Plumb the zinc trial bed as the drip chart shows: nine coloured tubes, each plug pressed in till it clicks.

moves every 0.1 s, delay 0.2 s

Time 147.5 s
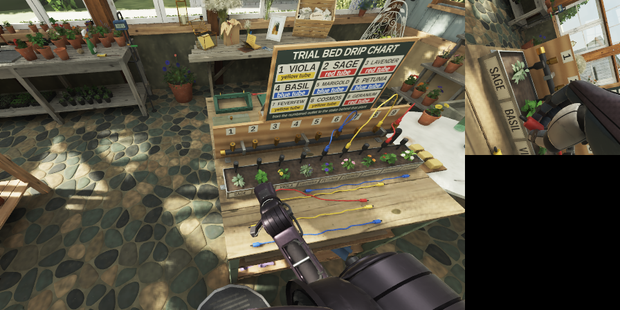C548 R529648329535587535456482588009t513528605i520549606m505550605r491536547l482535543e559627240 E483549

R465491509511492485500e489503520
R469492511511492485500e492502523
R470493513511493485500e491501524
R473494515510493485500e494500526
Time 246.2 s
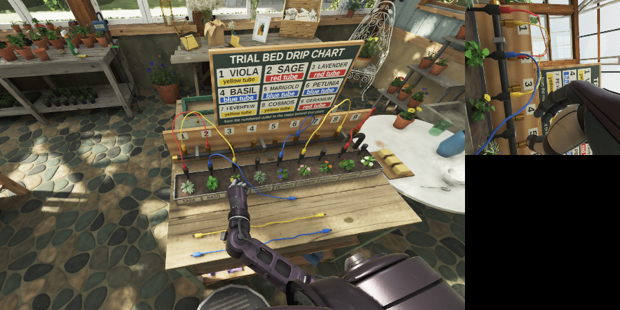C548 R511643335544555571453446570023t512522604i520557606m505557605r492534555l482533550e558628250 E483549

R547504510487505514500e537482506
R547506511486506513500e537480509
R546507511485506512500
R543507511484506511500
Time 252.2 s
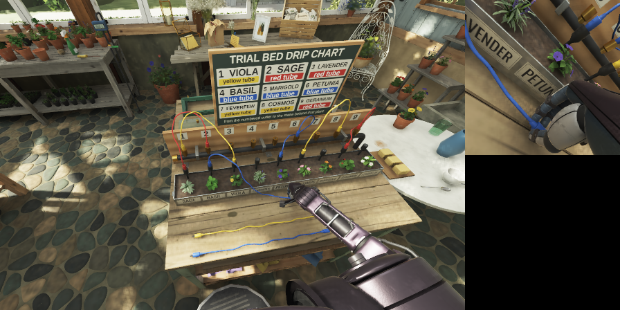C548 R562676344510599501503499600007t513529604i520548606m505550605r492534549l482533544e586611263 E483549

R494462492506505517500t502517494i498491496m499491496r499501499
R493466492507505518500t502518494
R491471494507505518500r500501499l500501500
R490474496507505519500
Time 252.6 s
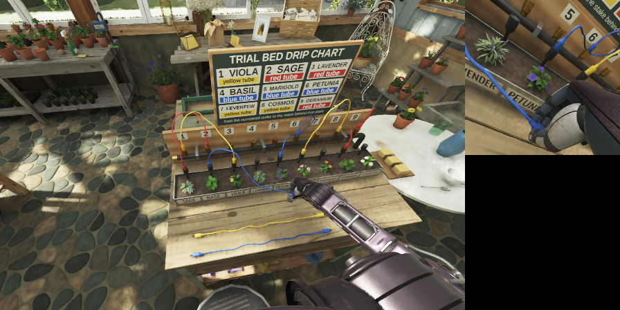C548 R561663341496600506508495600008t512528605i520547606m505550606r492535548l482534543e593604257 E483549

R489477498507505519500
R489479500507505519500t502516494i498492497r500501500
R489481502507505518500t501513496i498493498m500493497
R489483504507506518500
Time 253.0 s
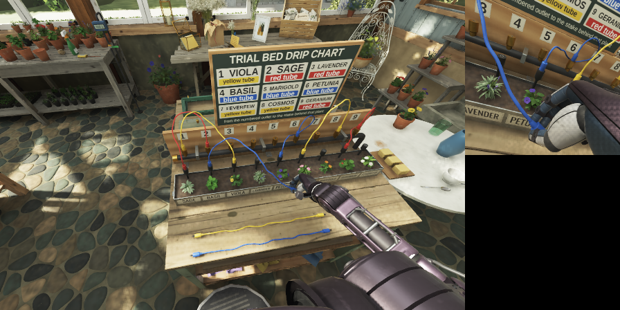C548 R556650340468593518519488597007t512528605i521547605m505550605r492536547l482535543e596603249 E483549

R489485506507506519500
R488486508507505519500
R488486512507505519500
R488487516507505518500
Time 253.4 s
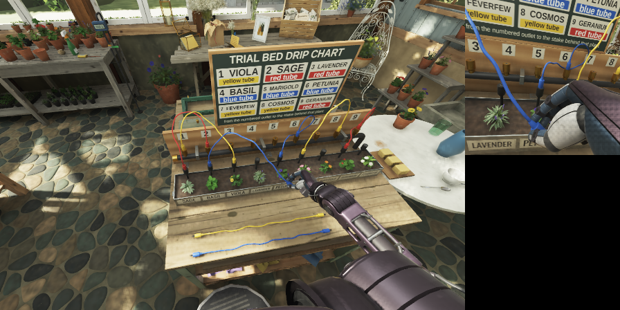C548 R552643341448580529530485594008t512528605i520547606m506550606r492536547l482535543e593606244 E483549

R488488521507505518500
R488489525507505519500
R488489530506505519500
R487490535507506519500
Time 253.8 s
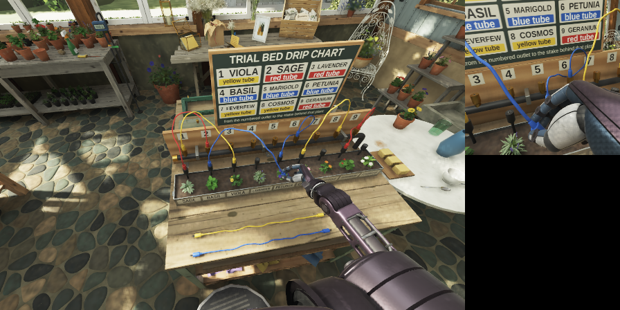C548 R548637347434564539539484591008t512528605i520547606m506550606r492536547l482535543e588611245 E483549

R486491540507506518500t502515495i498492497
R484493546507506518500t502516495m499492497
R482494550506505516500t502518493i498491496m499491496
R479498552505504514500i498490496
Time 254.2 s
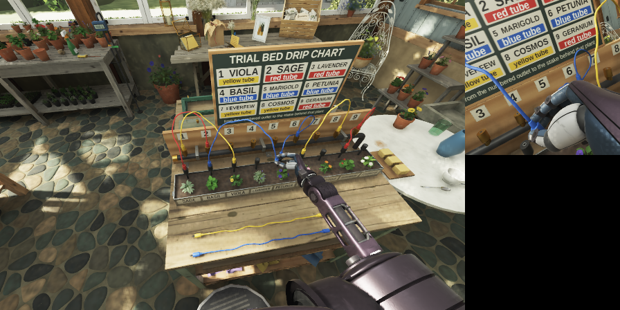C548 R542632361422538550550488586008t512528605i520547606m506550606r492536547l482535543e581616255 E483549

R477501550504504511500
R475504546503503508500
R475507540502502505500
R477510534501501503500
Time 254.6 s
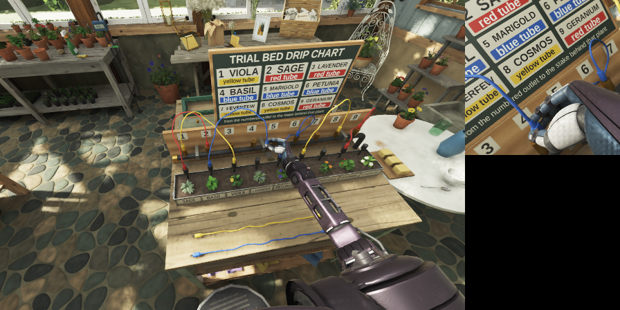C548 R535630379420519556556493583007t512528605i521547606m505550606r492536547l482535543e571617274 E483549

R482512525
R488511515
R494508506
R498504501
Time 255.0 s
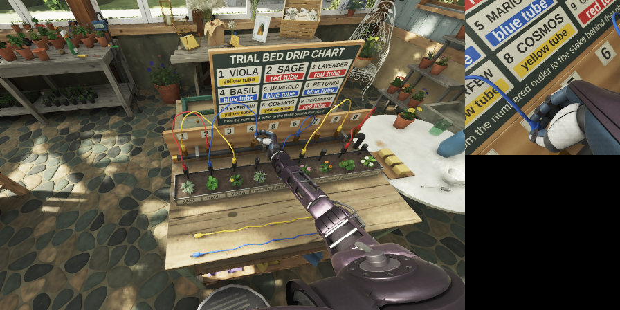C548 R525634396420511558558495581007t512528605i521547606m505550606r492536547l482535543e563612290 E483549

hold
hold
hold
hold
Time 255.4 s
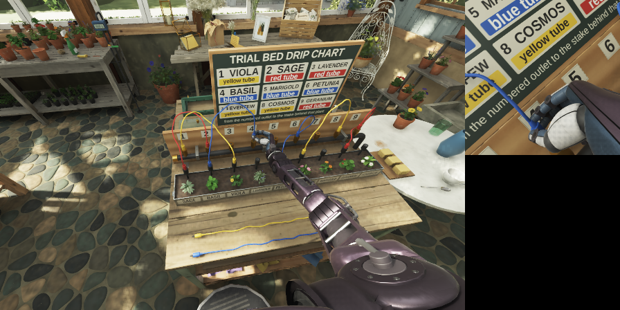C548 R524636398420511559558495581007t512528605i521547606m505550606r492536547l482535543e561611293 E483549

hold
R499499498
hold
R499499498
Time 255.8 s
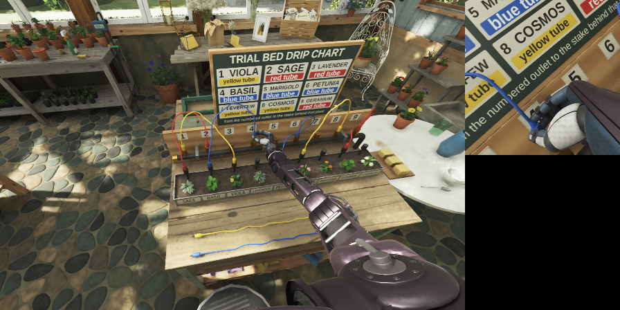C548 R524636398420512559558495581007t512528605i521547606m505550606r492536547l482535543e561611293 E483549

hold
hold
R500501498498501501500
R500503498496501501500
R500504498
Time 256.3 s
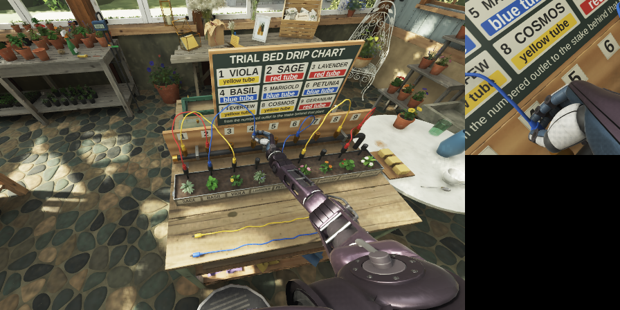C548 R524636398420512559559495581007t512528605i521547606m505550606r492536547l482535543e561611293 E483549

R499503498
R499504499
R499504499
R499504499
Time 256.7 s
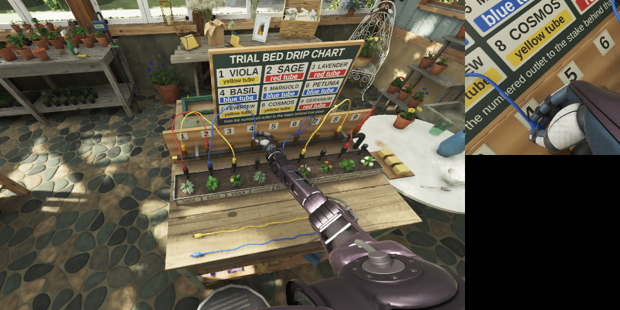C548 R524638397420513559559498581007t512528605i521547606m505550606r492536547l482535543e560612292 E483549

R499504499
R499504499499500500500
hold
hold
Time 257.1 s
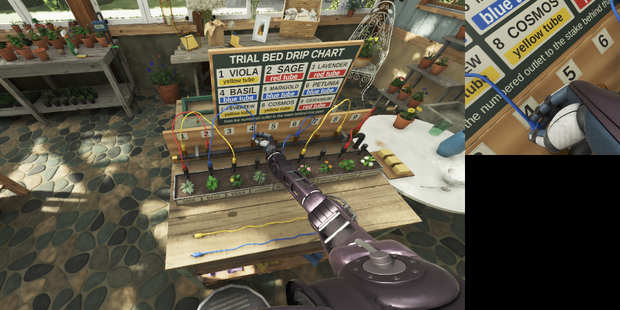C548 R524639398420512559559498581007t513529604i521547606m505550606r492536547l482535543e560611293 E483549

hold
R498504498t502521492i496489496m499489495
R498506498t503527488i496486494m499486493
R498508498
R497509498t503527488
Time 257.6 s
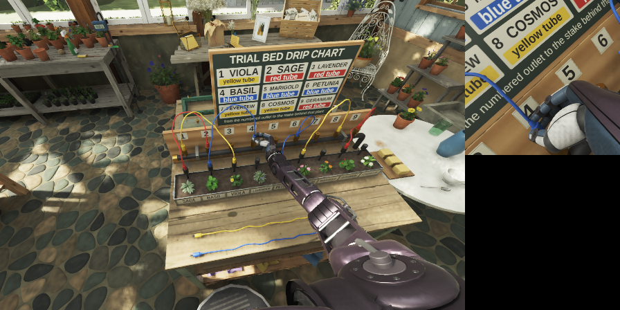C548 R524639398420512559559499580007t513529604i521547606m505550606r492536547l482535543e560611293 E483549

R497510497
R497511497i494486494m499485493
R497512498
R497514498
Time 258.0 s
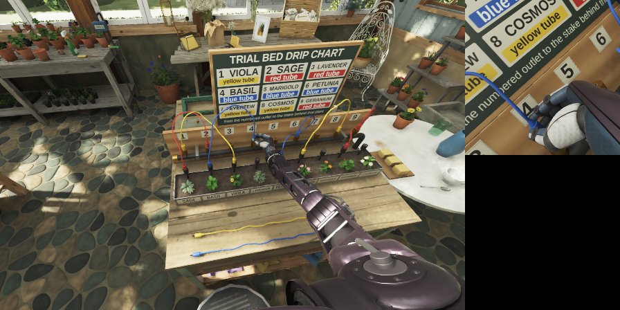C548 R524641398420512559559498580006t514530605i523547606m505550606r492536547l482535543e559611295 E483549

R497513499
R497513498
R497514498
hold
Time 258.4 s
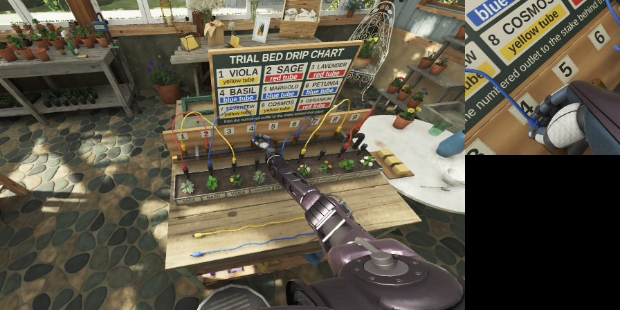C548 R524642398420511559560498580006t515531604i522549606m505551606r492536547l482535543e558611296 E483549

R497513498
hold
hold
R498506498
R498501499t500520492i496487495m500487494
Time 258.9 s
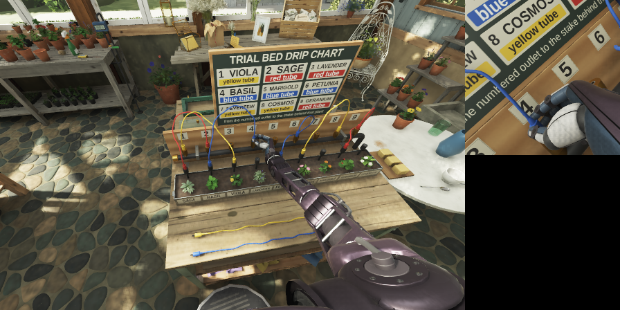C548 R524642398420511559560497580006t515531604i522549607m505551607r492536547l482535543e558611296 E483549

R498500499t500507498i499495499m500495498
Rt501499500i500501500m500501500
R498501498t501498500i500504500m499503500
Rt501496500i500506500m499505500
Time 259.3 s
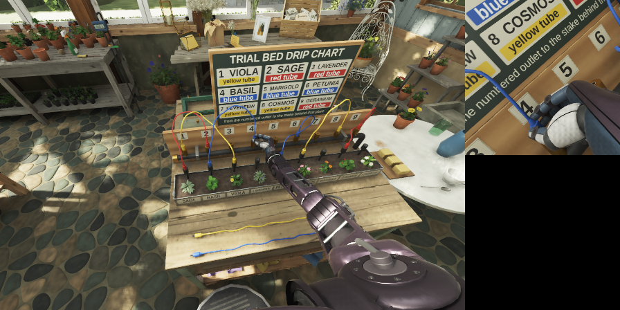C548 R525641397420512559559498580007t514530605i522549606m506551607r492536547l482535543e559611294 E483549

Rt499493500i499509499m500505499r500498502l500498502
Rt498496499i498506498r500499503l500499502
Rt498498500i498501499m501499499r500498505l500498505
R501498498t498498500i499500500m500499499r500500504l500499503
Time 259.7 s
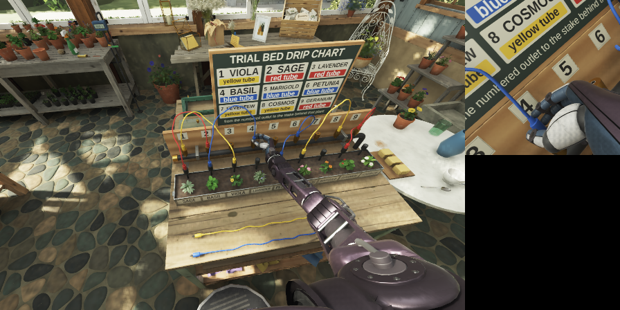C548 R524642397420513559559499581018t515526605i522556606m505557606r492536548l482535543e560611293 E483549

R506496492i499499500r500500502
R513494484r500500502l501500501
R517491474500499498500t500499500
R518489466500499497500r500500502l501500501
